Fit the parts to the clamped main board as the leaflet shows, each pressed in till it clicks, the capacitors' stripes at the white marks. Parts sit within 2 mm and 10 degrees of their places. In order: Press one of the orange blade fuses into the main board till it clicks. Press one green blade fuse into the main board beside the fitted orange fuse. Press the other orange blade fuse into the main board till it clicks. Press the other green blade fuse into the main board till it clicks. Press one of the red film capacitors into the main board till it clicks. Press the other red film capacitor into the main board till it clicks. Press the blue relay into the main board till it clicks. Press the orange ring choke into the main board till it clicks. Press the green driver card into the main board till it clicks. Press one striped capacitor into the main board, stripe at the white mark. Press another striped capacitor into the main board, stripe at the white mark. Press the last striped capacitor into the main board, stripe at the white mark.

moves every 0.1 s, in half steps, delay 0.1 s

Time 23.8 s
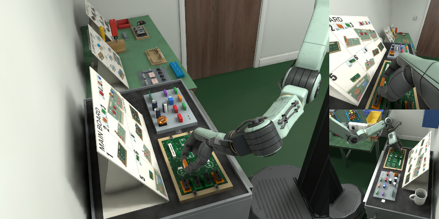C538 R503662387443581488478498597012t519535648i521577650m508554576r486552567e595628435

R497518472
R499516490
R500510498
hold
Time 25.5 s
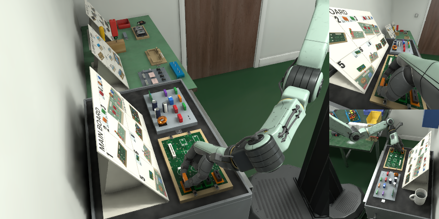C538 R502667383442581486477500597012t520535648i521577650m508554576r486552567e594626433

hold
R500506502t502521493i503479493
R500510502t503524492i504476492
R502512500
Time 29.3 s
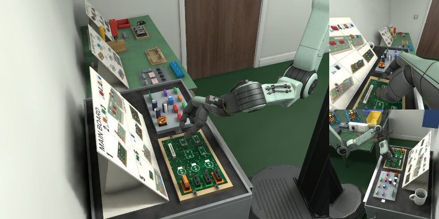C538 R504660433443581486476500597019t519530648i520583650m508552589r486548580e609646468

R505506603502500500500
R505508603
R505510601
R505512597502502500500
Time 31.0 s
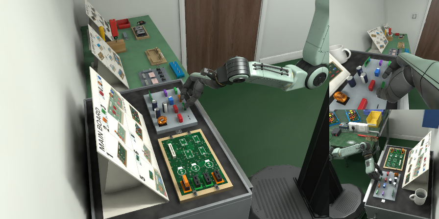C538 R506668478443581487476499597019t519530648i520583650m508552589r486548580e626651486

R500526502
R500520500
R500510500
hold
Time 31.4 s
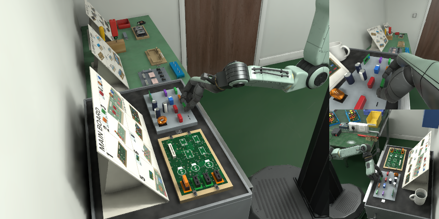C538 R506673478443581487476499597019t519530648i520583650m508552589r486548580e627651486

hold
Rt500503500i500496500
Rt500504500i500495500
Rt500504500i500495500
Rt500504500i500495500
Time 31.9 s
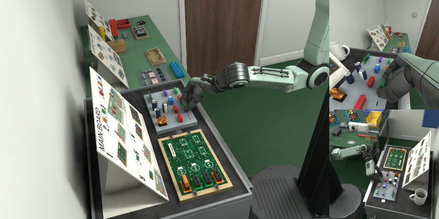C538 R506673478443581487477499597014t519532648i520579650m508552589r486548580e628651486

Rt500501500i500497499
Rt501507498i502492497m500500498r500500498
R500502500t501513497i502487496m500500496r500500496
Rt501515496i502486496
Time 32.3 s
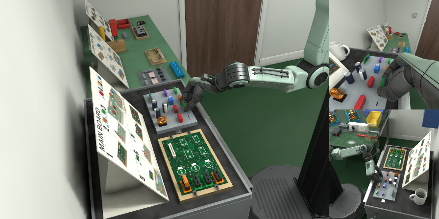C538 R506673478443581487477499597012t519533648i521577649m508552588r486548578e628651486

R500492500m500500496r500500496
R500478500m500500496r500500497
R501462484m500500496r500500497
R502454456t502514496m500500496r500501497
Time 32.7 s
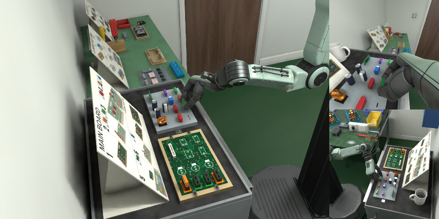C538 R506668477443581487477499597011t519534648i521577650m508552582r486548573e626651485

R502456428
R502466408m500500496r500501497
R503476400
R505482398500500500500m500501497r500501497
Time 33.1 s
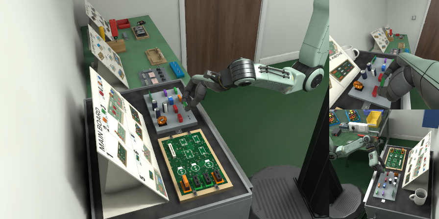C538 R507660458442581487477499597011t519534648i521577650m508552578r486550570e618649479

R505486396
R505490396
R503492396m500501499r500501499
R503494396
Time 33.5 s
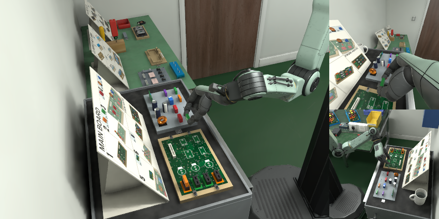C538 R508658435442581488477498597012t519534648i521577650m508554576r486551568e610646468

R505496396
R505500396498500500500
R505502398
R505504398
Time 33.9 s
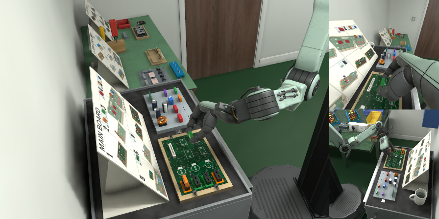C538 R509657412442580488478498598012t519534648i521577650m508554576r486551567e604641453

R505508400500500498500
R505512404
R504518416
R504524436
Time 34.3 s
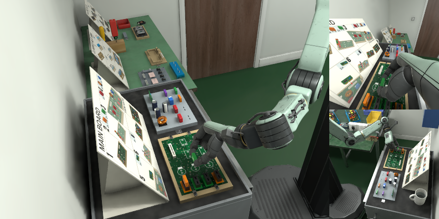C538 R510660391442581489479498598012t519534648i521577650m508554576r486551567e600633439

R501526462
R501522484
R500514496
R500506500498500500500
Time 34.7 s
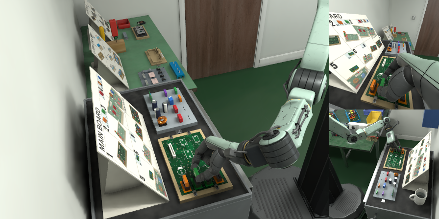C538 R510665386442581489478498598012t519534648i521577650m508554576r486551567e599630435

R500502500
hold
hold
hold
R500500502498498500500
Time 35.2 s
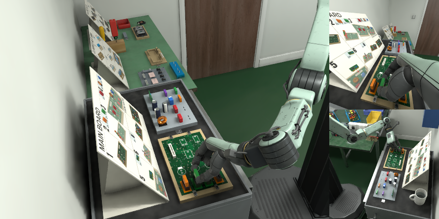C538 R510666386442581488479499598012t519534648i521577650m508554576r486551567e599630435

R498502502
R498504502
R500504500
R500506500
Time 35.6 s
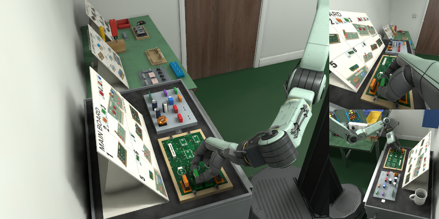C538 R510666386442581487478500597012t519534648i521577650m508554576r486551567e599631436

R500508500
R502506500
R502506500
hold
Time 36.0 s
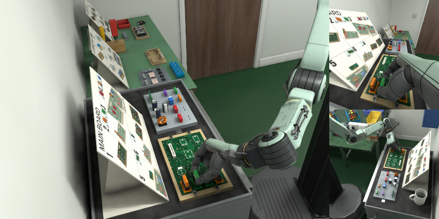C538 R510667386442580487478500597012t520534648i521577650m508554576r486551567e599631436

hold
R500506500t502516495i503483495
R500508502t503522493i504478493
R500512502t502523493i503477492
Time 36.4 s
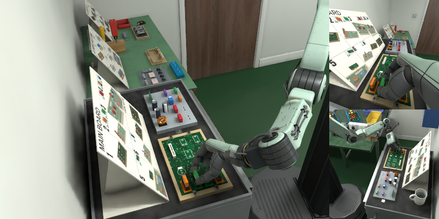C538 R510668386442580487478500597012t521535648i522577650m508554576r486551567e599631436

R500514500
R500516500i503477492
R500516500t502523493
R500518502
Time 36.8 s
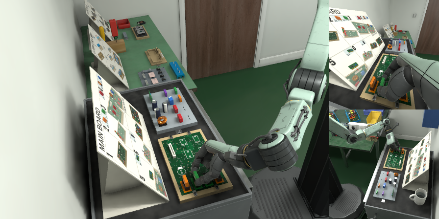C538 R510669386442580487478500597011t520535648i521577649m508554576r486551567e599631436

R500520502
R500522500
R500524500
hold
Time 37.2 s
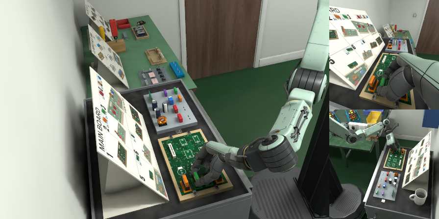C538 R510670386441580487478500597011t521535648i521576649m508554576r486551567e600631436

R500518502
hold
hold
R498508500
R498500500t500518495i503482495
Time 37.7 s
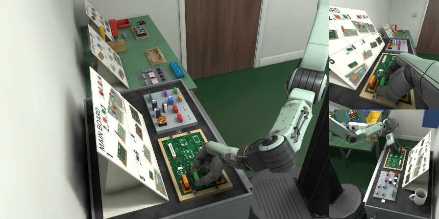C538 R510670386442580487477500597011t521535648i521576649m508554576r486551567e600631436

R498500500500500498500t500506499i501494499
Rt501500500i500500499
R500502502t501499500i500500499
Rt501499500i500500499
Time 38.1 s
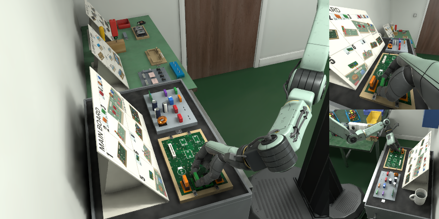C538 R510670386442581487477500597014t521533648i521578649m508554576r486551567e600631437

Ri500501500
hold
R500498500
R500494500t500500499
R500482500
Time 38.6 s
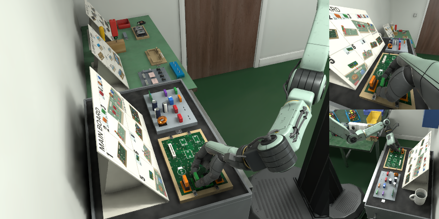C538 R510670386442581487477500597015t521532648i521579649m508554576r486551567e599631437

R499470506t501499499
R497464534t500499500
R494466566i499502501m500499505r500499504
R494476588t499499501m500499507r500499506
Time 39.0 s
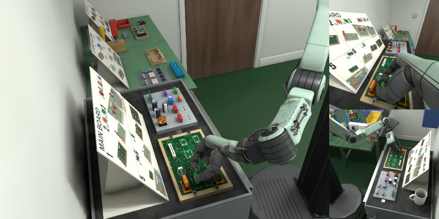C538 R510663391443581487477500597016t521531647i521579649m508554576r486551567e600634442

R493486600i500502500m500499505r500499506
R491492604t499499501i500501500m500497506r500499507
R491496604502500500500m500498505r500499506
R493498602m500499504r500499505
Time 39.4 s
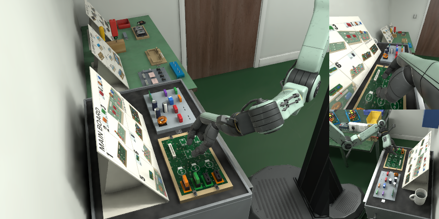C538 R508660413443581486477500597018t520530648i520582650m508551584r486549576e605642456

R493498604502500502500t499500500m500500503
R491500604m500501502
R493502604m500501502
R493502602
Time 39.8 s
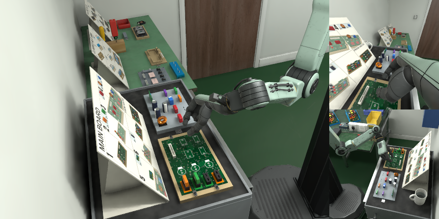C538 R506660436443581486476500597018t520530649i520583650m508551588r486549580e611647470

R493502602m500501502
R493504602
R493506604
R493508604
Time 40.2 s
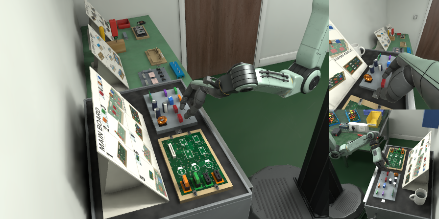C538 R505660459443581486476500597018t519530649i520583650m508552590r486549580e618649480

R493510602
R491512598502500502500
R492514592
R495516576
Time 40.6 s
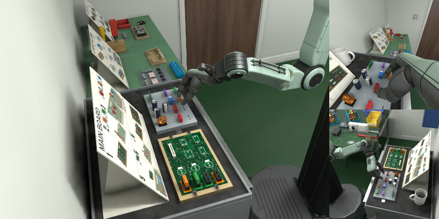C538 R503663481442580486475500597018t519530649i520583650m508552590r486549580e624650485

R497518558
R497518534
R499516514
R500510504
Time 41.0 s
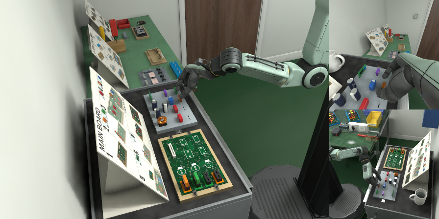C538 R502666492442580486475499597018t519530649i520583650m508552590r486549580e626651486

R500506502
R500502500
hold
hold
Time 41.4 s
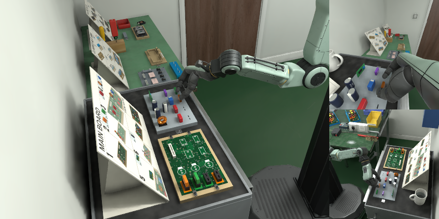C538 R502667493442580486476499597018t519530649i520583650m508552590r486549580e627651487

R498512500
R500524500
R500526500
R500520500
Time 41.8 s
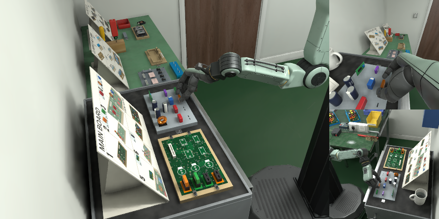C538 R502671492442580487476499597018t519530649i520583650m508552590r486549580e628651487

hold
hold
R502500500
Rt500503500i500496500
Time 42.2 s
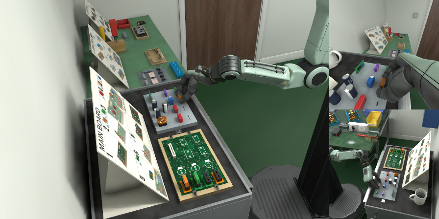C538 R502673492442580487476499597018t519530649i520583650m508552590r486549580e628651487

R500500500t500505500i500494500
Ri501494500
Rt500504500i501494500
Rt500502499i501495499
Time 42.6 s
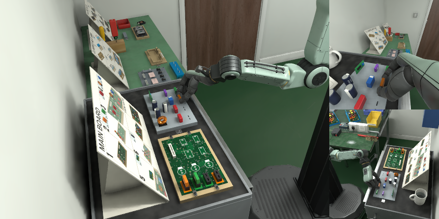C538 R502673492442580487476499597013t520533649i521578651m508552590r486549580e628651487

Rt500508498i501490497m500500497r500500497
Rt501514496i502485495m500499496
Rt502515496i502485495r500500496
R500492498t502516496i502485496m500500496r500500497
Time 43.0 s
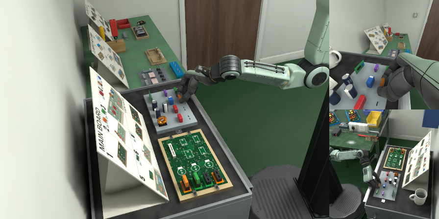C538 R502673493442580487476499597011t519534648i521576650m508551586r486549576e628651487

R500478498m500500496r500500497
R504466482m500500496r500500497
R512462451t502515496m500500496r500501497
R517466425
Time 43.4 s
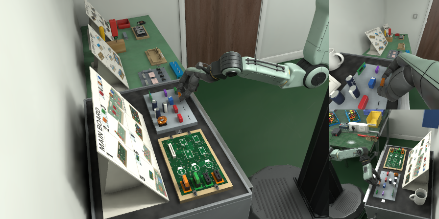C538 R504666488442580487476499597011t519534648i521577650m509552581r486549572e627651486

R520476409m500500496r500501497
R523484402
R523488400m500501497r500501497
R523490400
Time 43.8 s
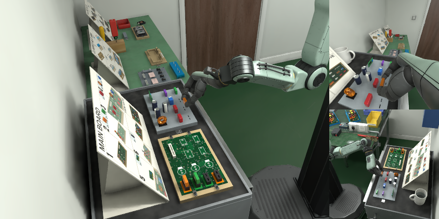C538 R508662467441580487476498597011t520534648i521577650m509552577r486550569e623650483

R523492400
R523494400m500501499r500501499
R523496400500500498500
R523496400
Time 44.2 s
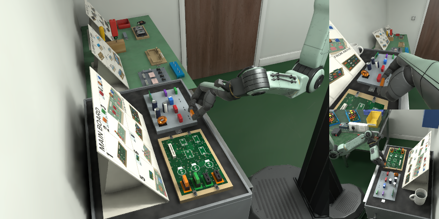C538 R514660445441580488477498597012t520534648i521577650m509554576r486552568e618649475

R523496398
R523498400
R523500400
R523502400
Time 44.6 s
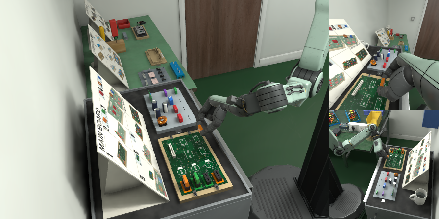C538 R519660422441580488477498597012t520534648i521577650m509554576r486552567e613646464

R523502400
R523504402
R523508406
R519512417
